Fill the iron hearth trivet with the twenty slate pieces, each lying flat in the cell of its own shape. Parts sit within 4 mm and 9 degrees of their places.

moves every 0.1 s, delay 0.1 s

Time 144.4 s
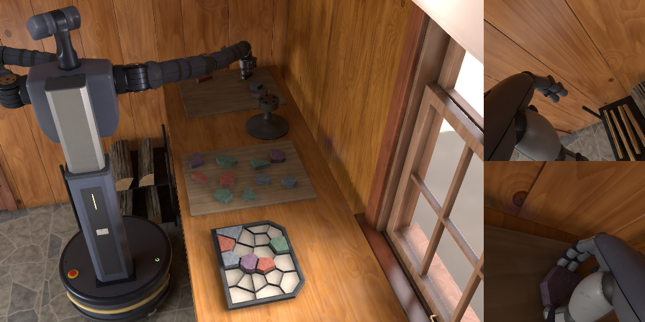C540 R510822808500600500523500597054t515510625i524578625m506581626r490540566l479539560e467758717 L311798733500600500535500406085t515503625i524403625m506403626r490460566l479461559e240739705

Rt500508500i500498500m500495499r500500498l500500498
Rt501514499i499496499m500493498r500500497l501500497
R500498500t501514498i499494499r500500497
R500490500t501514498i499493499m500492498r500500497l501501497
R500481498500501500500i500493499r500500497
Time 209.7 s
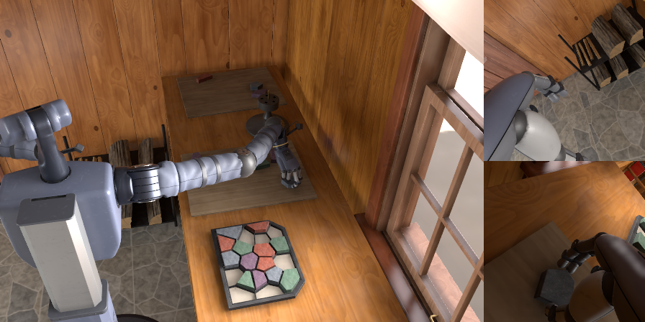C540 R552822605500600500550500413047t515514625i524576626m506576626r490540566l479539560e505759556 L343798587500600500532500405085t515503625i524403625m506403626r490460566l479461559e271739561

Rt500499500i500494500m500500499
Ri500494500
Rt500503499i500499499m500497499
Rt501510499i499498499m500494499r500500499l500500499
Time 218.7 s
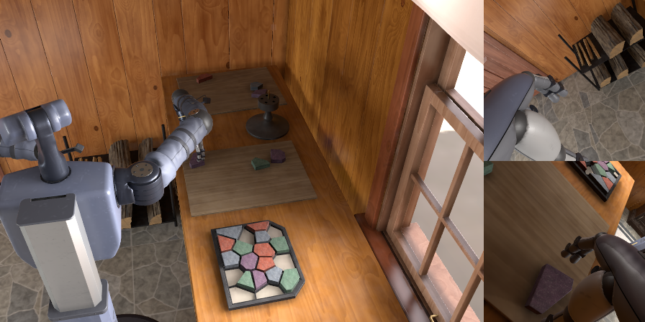C540 R459813640500600501539500408086t515496624i524596625m506597625r490540566l478539559e469744592 L343798587500600500532500405085t515503625i524403625m506403626r490460566l479461559e271739561

R501516499t500504500i500495500m500495500
R500516500t500504500i500495500m500495500
R500512500t500505500i500495500m500495500
R499508500i500495500m500495500
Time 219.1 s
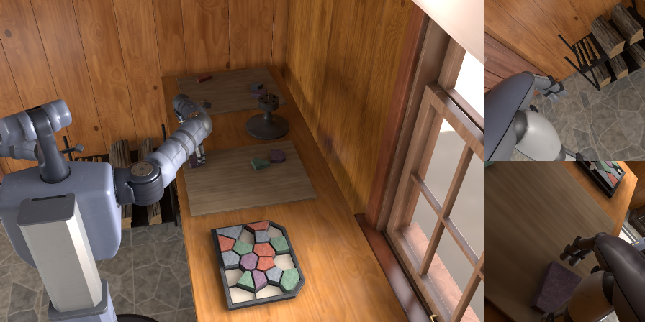C540 R460820640500600500539500408072t515503624i524589625m506590625r490540566l478539559e468748592 L343798587500600500532500405085t515503625i524403625m506403626r490460566l479461559e271739561

Rt500501500i500495500m500495500
Rt500502500i500499500m500499500
R500500500t500508500i499498500m500498499r500500499l501501499
Rt500514500i499496500m500496499r500500497l501501497
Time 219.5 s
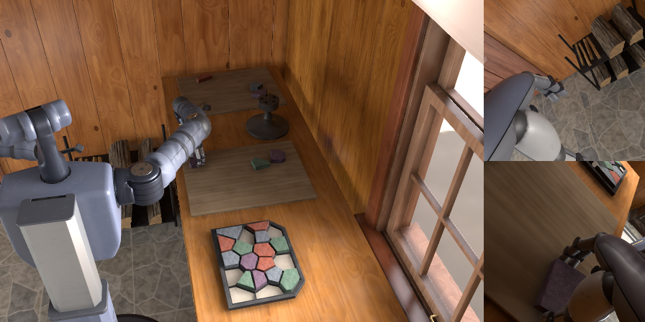C540 R459822640500600500539500408068t515504624i524587625m506587625r490540566l478539559e467748592 L343798587500600500532500405085t515503625i524403625m506403626r490460566l479461559e271739561

Rt501514500i499494500m500494499
Rt501515500i500492500m500493500r500500497l501500498
Rt501514500r500500497l500500498
Rl500500498
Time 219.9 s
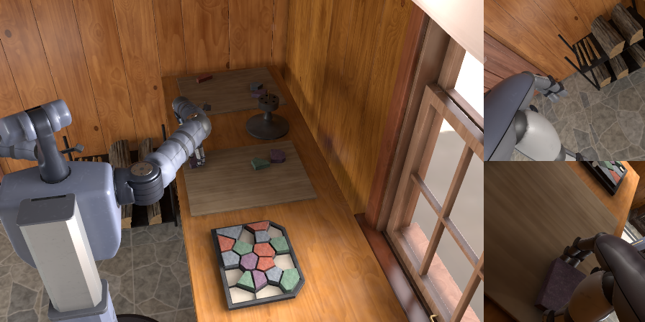C540 R459822640500600500539500408066t515505624i524586625m506587625r490540562l479540556e467748592 L343798587500600500532500405085t515503625i524403625m506403626r490460566l479461559e271739561

R500495500m500493499r500500497l500500498
R500486500499501500500l500501498
R501479496499502501500r500501497l500501498
R503476488500504500500
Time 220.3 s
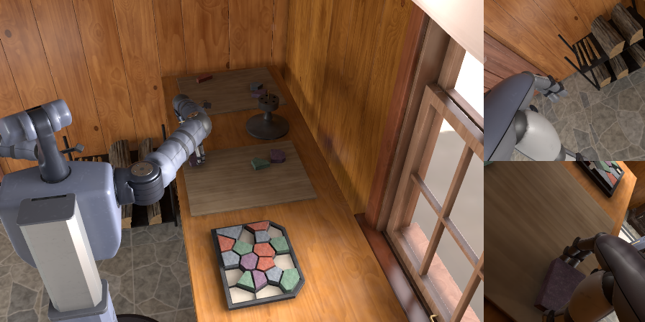C540 R460817640500600500538500408066t515505624i524586625m506587625r490541559l478541553e469746591 L343798587500600500532500405085t515503625i524403625m506403626r490460566l479461559e271739561

R508480474500508500500r500501498l500501498
R512489458500513500500
R516495446500517500500
R517497440500519501500r499501499e551494456
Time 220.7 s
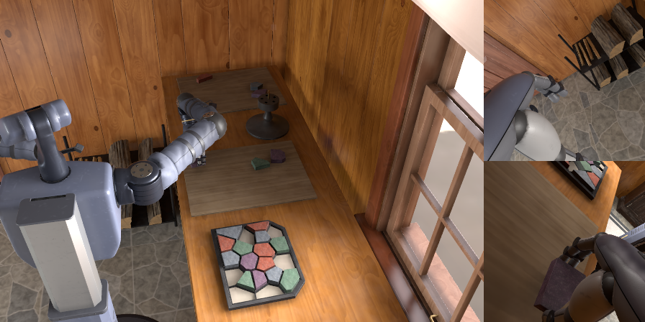C540 R464811623500600500521500402066t515505624i524586625m506587625r490541557l478542551e487742580 L343798587500600500532500405085t515503625i524403625m506403626r490460566l479461559e271739561

R517497437499520501500
R517497436499520500500
R517498436499520500500
R518498437499520501500
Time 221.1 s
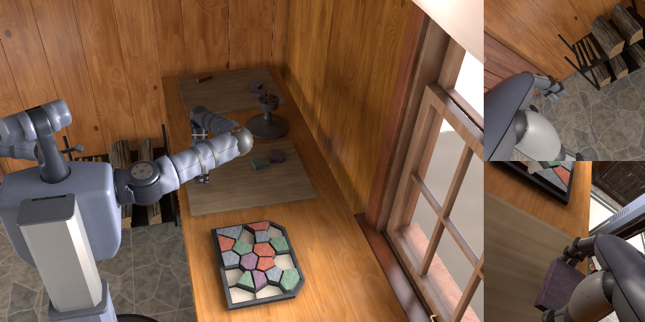C540 R472810596500600501492501400066t515505624i524586625m506587625r490542556l478542551e506742556 L343798587500600500532500405085t515503625i524403625m506403626r490460566l479461559e271739561

R518499437499520501500
R517499437499520500500
R517499437499520500500
R517499437499520500500e506512419
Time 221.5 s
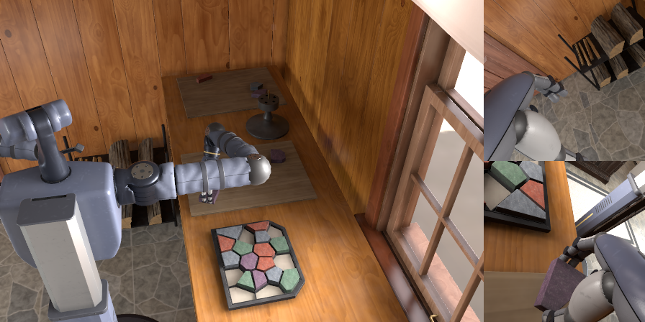C540 R479810569500600500463500407066t515505624i524586625m506587625r490542556l478542551e516746524 L343798587500600500532500405085t515503625i524403625m506403626r490460566l479461559e271739561

R517500437499520500500e498504419
R516501437500519501500e490485422
R518500438500519500500e482473426 Le500498500
R517500438499520500500e474472429
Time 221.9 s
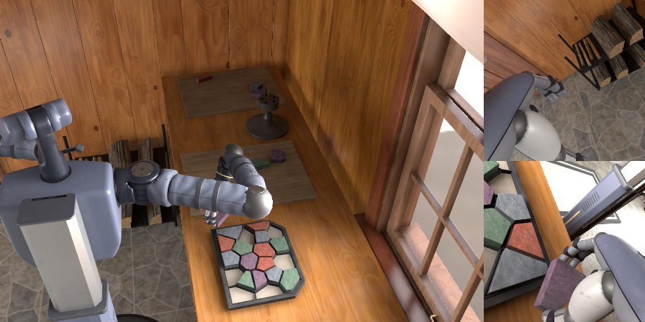C540 R487810541500600501437500422066t515505624i524586625m506587625r490542556l478542551e512741490 L343798587500600500532500405085t515503625i524403625m506403626r490460566l479461559e271739561

R517500438499520500500e468467438
R517500439499519500500e465458449
R516501444499518500500e467456465
R513501454500515500500e473458481
